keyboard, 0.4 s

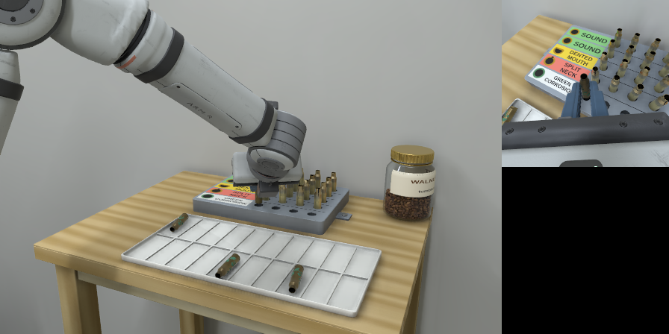R 16 284 823, -10 57 81, 99 0 12, 12. Camera 355, 0 29 96, 100 0 0

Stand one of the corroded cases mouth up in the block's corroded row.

> f7 x3
